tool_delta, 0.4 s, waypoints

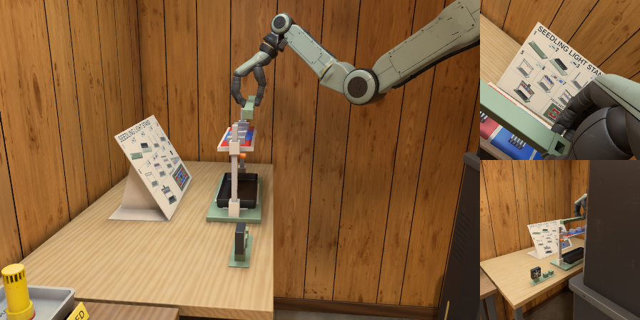R 35 141 1239, 8 100 -2, -100 8 3, 25, tips 20 33 149, 27 77 150, 5 77 150, -16 75 145. Base. Camera 489, 0 27 96, 100 -1 0

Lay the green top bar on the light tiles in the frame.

R500534510499501500485t499512497i500492498m500494498r500499499 B500500500
